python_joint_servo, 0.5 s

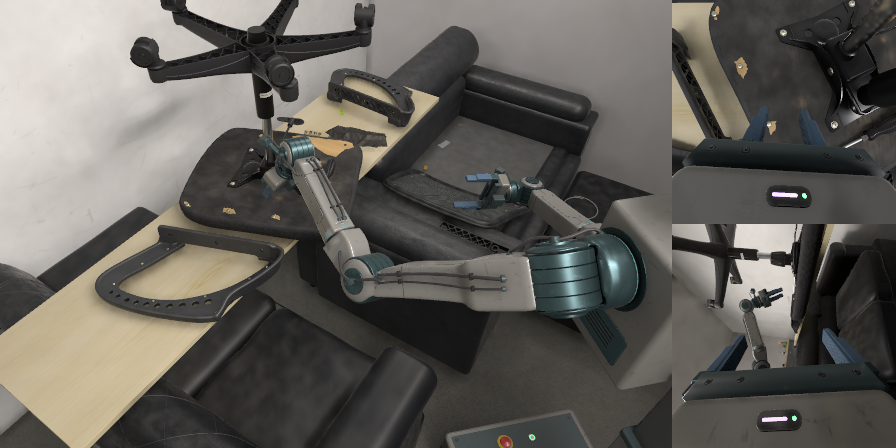R joints 37 -11 43 89 -79 -20, 692 98 871, 6 99 10, 17 8 -98, 110. L joints 43 36 64 17 -81 20, 730 649 943, 42 30 -86, 60 -80 1, 44. Torso joints 742. Camera -366 685 1865, 70 -13 -70, -19 -98 0
right.servo_j([0.644, -0.190, 0.753, 1.548, -1.387, -0.356])
right.gripper.move(0.110)
left.servo_j([0.757, 0.629, 1.113, 0.304, -1.420, 0.342])
left.gripper.move(0.044)
torso.move(0.742)

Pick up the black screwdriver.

left.servo_j([0.774, 0.538, 1.145, 0.431, -1.379, -0.011])
